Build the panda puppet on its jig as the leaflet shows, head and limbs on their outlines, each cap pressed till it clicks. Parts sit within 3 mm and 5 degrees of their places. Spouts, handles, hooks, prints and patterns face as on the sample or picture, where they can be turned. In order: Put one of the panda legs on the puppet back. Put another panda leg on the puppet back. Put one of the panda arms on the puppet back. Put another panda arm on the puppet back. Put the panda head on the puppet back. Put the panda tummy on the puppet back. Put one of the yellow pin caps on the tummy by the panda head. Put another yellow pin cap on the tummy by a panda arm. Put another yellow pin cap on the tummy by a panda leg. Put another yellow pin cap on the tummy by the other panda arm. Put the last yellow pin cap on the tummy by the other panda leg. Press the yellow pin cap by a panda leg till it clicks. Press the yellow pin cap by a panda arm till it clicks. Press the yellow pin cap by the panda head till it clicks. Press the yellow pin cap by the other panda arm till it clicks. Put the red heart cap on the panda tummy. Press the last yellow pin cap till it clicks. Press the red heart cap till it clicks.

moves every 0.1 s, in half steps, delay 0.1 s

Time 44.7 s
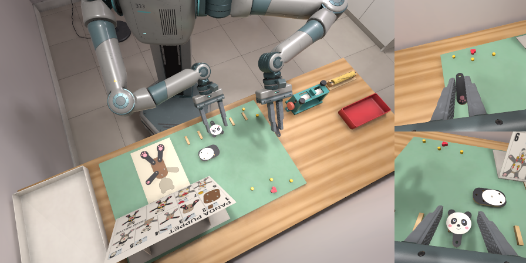C566 R527736356530568433409500459074e429692366 L584709343517568429403500477020e631654453

L465498489498550501500
L460500489497550499500e497514528
L455504487499550498500
L451506487498548501500
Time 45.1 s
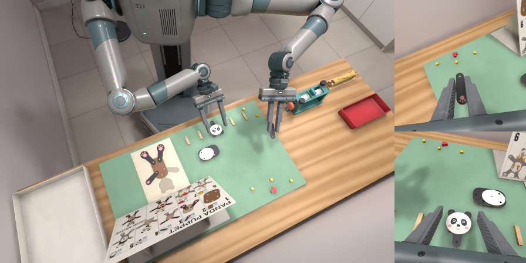C566 R527736356530568433409500459074e429692366 L578709341496568427400500506020e630656459

L443508486500548500500
L438510483498548501500
L433512481498550501500
L426514480498550501500
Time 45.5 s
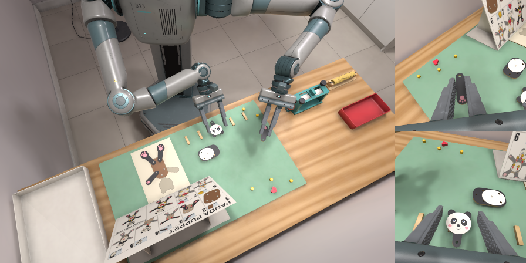C566 R527736356530568433409500459074e429692366 L569711338475568431406500534020e631654455

L419518479498550501500
L412520478498550501500
L404524475498550501500
L397526473498548501500
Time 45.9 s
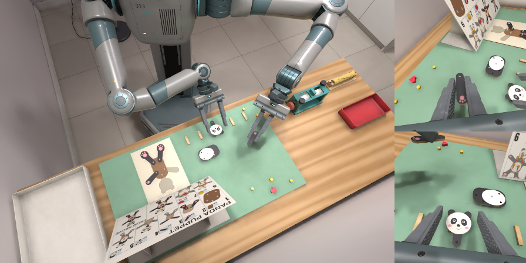C566 R527736356530568433409500459074e429692366 L555714334456567441420500560020e630651442

L387528471498548501500
L380530470498548501500e464486367
L373532469498548501500e453488359
L367534467498548501500
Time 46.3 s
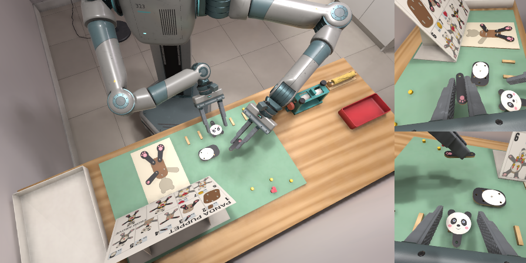C566 R527736356530568433409500459074e429692366 L536720329440566455440500580020e624648420

L366534467498546501500
L365532466498544501500
L385528472498534501500
L426516485498522501500
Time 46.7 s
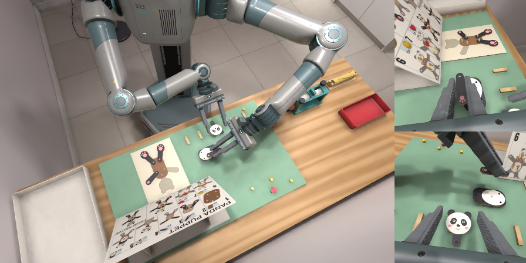C566 R527736356530568433409500459074e429692366 L514726322430566473464500593020e613652397

hold
hold
L499496503
hold
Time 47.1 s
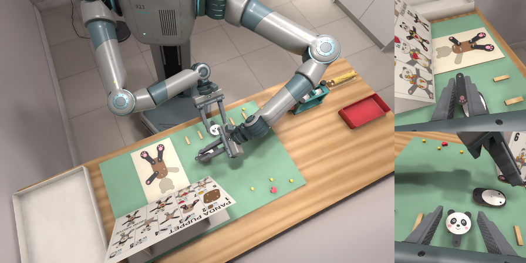C566 R527736356530568433409500459074e429692366 L508727321428565477470500595020e611653394

hold
hold
L457510491500512500500
L412520480500524500500
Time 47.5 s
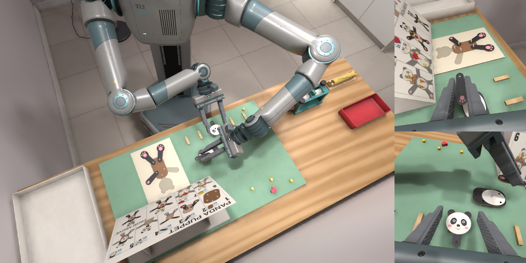C566 R526736356530568433409500459074e429692366 L507728321428565477470500595020e610654393

L374532468501532502500e405542393
L367532465500532500500e395548395
L372530467498530501500e393544405
L386526474498526501500
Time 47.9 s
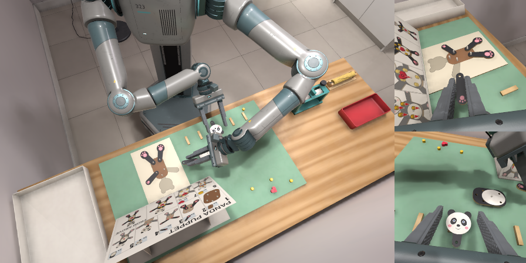C566 R526736356530568433409500459074e429692366 L488733315425565491488499599020e593661376

L408520479498522501500
L432512484498516501500
L461506491
L481502497
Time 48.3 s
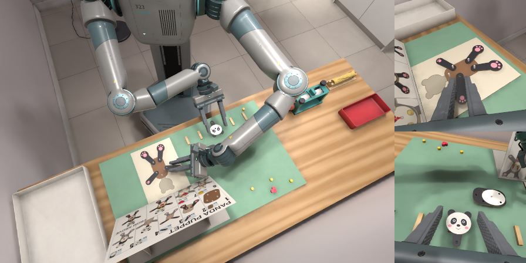C566 R527736356530568433409500459074e430692366 L473737311424565501501500600020e581666367

hold
hold
hold
hold
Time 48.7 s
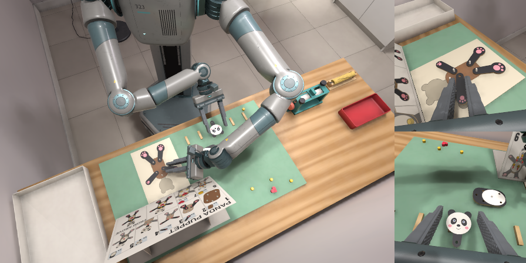C566 R527736356530568433409500459074e430692366 L472737311424565501501500600020e581666367

L499502503
R498500501 L501506502
R498508501e499494498 L502512504
R500518500e500490496 L501516502
R500524500e502486495 L499520503
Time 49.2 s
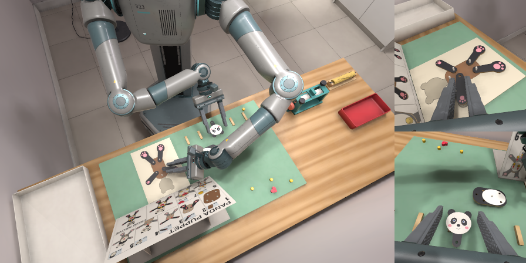C566 R527737356530568433409500459074e430691366 L472739311424565501501500600020e581667367

R500524500e502488495 L497520503
R498518501e501492497 L499514503
R499512503
L498502501
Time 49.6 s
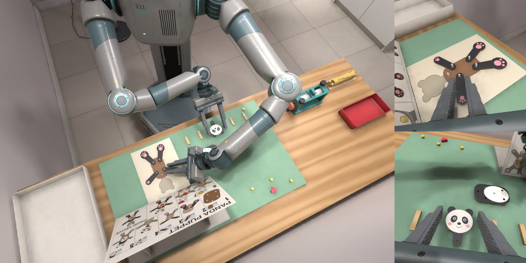C566 R527741356530568433409500459074e430690365 L472742311424565501501500600020e580669367

hold
hold
R498498501500500500460 L499498503500500500510
R498498501500500500460
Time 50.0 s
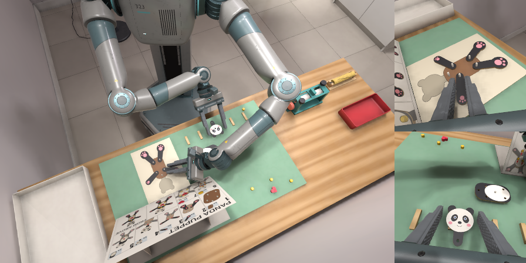C566 R527741356530568433409500459057e430690365 L472742311424565501501500600024e580669367

R496498502500500500460
R496498502500500500490
R496498502500500500490
R499498503500500500490
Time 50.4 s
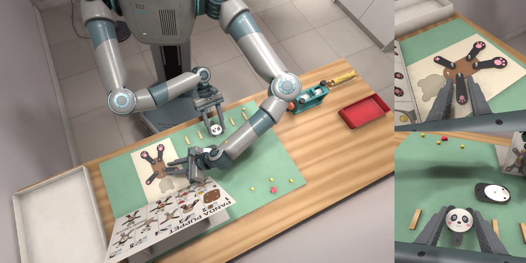C566 R527741356530568433409500459057e430690365 L472742311424565501501500600030e580669367

hold
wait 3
R498476501 L499478503
R496458500e501456482 L501458502
R485444485e490432472 L522446499500494500500
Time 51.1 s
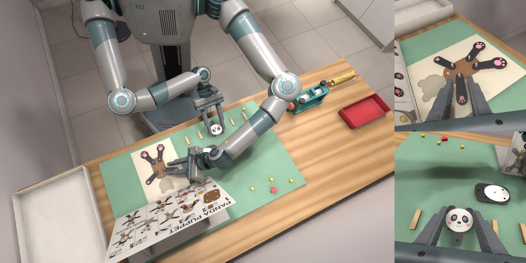C566 R527739356530568433409500459057e430688365 L472740311424565501501500600030e581668367

R466448467e466430467 L546450495500486500500
R444456442e431446467 L580460493501476502500
R429464422e408454469 L604464489501470502500
R417470410 L621470486501466502500
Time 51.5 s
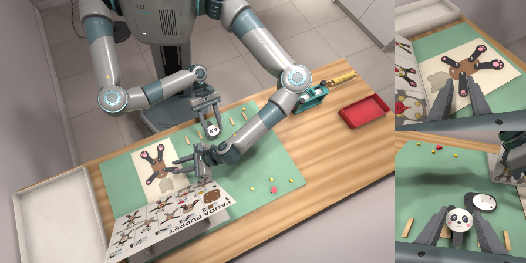C566 R519731348530568433409500459057e422678359 L484732310424564492490500599030e591662374

R414474404 L627472486499464503500
R410480404 L630480487499462503500
R412486403 L631482486499462503500e571478576
R410494404 L631486486498462501500
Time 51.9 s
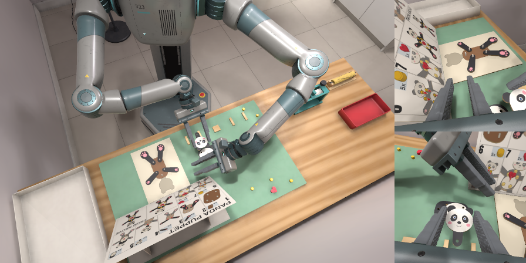C566 R505728331530568434409500459057e402672356 L506729307426563475468500595030e605658387

R412502403e399480503 L632490483500462500500
R410510404e405484507 L631496486500464500500
R412516403e411488511 L633500485499462503500
R412522405e419496514 L634504487499462503500
